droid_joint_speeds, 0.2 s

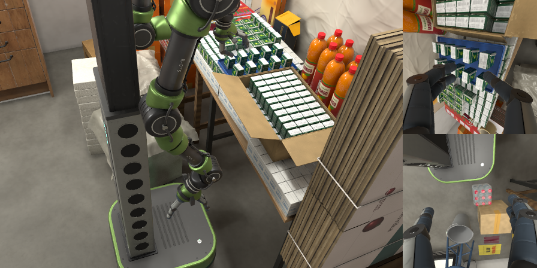R joints 1 -24 59 -1 -75 -1, 53 -221 700, 0 0 -100, 100 0 0, 126, tips 0 -75 146, 12 74 147, -12 74 147. L joints 3 -18 124 0 -112 0, 403 240 1052, 57 3 -82, -82 -4 -57, 48, tips 0 33 145, 12 -32 147, -12 -32 147. Torso joints 842. Base. Camera -230 -987 1976, 26 64 -72, 94 -33 5

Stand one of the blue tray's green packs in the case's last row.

[0.01, -0.02, 0.02, 0.00, 0.02, 0.00, 0.00, 0.000, 0.000, 0.000, 0.000, 0.000, 0.000, 0.000, 0.000, 0.000, 0.00, -0.04, 0.05, 0.00, 0.01, 0.00, 0.62, 0.000, 0.000, 0.000, 0.000, 0.000, 0.000, 0.000, 0.000, 0.000, 0.000, 0.004, 0.000, 0.00]
